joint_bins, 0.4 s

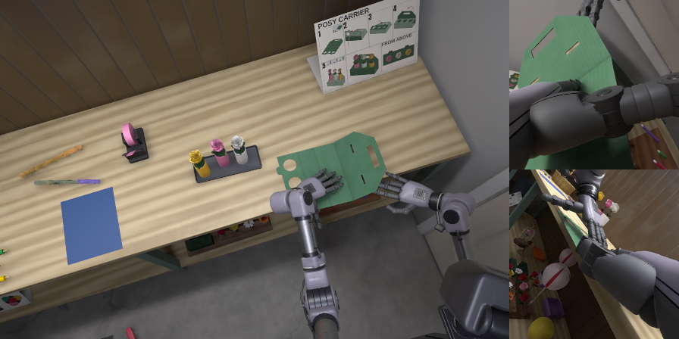R joints 5 11 110 55 -70 -52, 517 -179 789, 31 26 -91, 50 77 40, 44, tips 64 89 68, 30 142 98, 5 153 102, -16 106 121, -45 124 83. L joints 31 -8 77 35 -87 -68, 596 81 770, 13 -13 -98, -28 95 -16, 96, tips 118 1 52, 30 -145 95, 5 -156 99, -20 -145 97, -45 -123 84. Torso joints 375. Base. Camera 244 283 2144, 35 -1 -94, -22 -97 -8

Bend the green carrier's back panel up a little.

116 133 139 133 131 130 119 128 128 128 128 129 126 128 127 129 128 128 128 128 128 128 127 128 129 128 128 128 255 128 128 128 127 128 129 128 127 127 128 128 128 128 128 128 128 128 128 128
